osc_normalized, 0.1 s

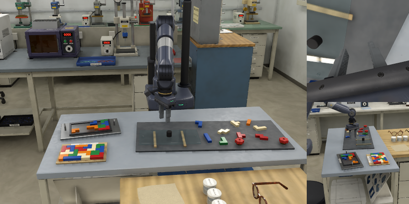R 578 -68 75, 0 0 -100, -90 -44 0, 42. Base. Camera 1923 -259 716, -92 9 -38, 10 99 0

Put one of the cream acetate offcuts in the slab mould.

[0.029, 0.181, -0.003, 0.004, 0.000, 0.043, 0.23, 0.000, 0.000, 0.000]
